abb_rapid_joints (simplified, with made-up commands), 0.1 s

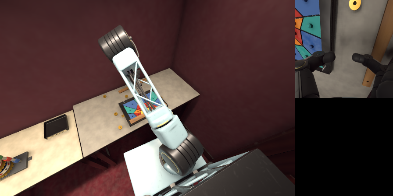R joints -17 52 -29 89 22 60 -29, 737 -35 925, -25 -5 -97, 95 19 -26, 40, tips 0 -33 158, 30 125 157, 0 30 160, -30 125 157. Torso joints 561. Base. Head -24 52. Camera 10 173 1705, 57 -25 -79, -40 -92 0
MoveAbsJ [-17.3,52.0,-28.9,88.9,21.6,60.2,-29.3], v10, fine, tool0;
g_MoveTo 39.5;
Set_thumb [0.0,-32.7,157.6];
Set_index [30.3,124.6,156.8];
Set_middle [0.0,30.1,160.0];
Set_ring [-30.3,124.6,156.7];
Set_torso [560.6];
Set_base [0.0,0.0,0.0];
Set_head [-23.6,51.8];

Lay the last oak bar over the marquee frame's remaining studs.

MoveAbsJ [-16.9,53.2,-28.5,87.4,21.8,60.1,-29.4], v150, fine, tool0;
g_MoveTo 39.4;
Set_thumb [0.0,-32.6,157.6];
Set_index [30.3,125.1,156.3];
Set_middle [0.0,29.8,159.9];
Set_ring [-30.3,125.1,156.3];
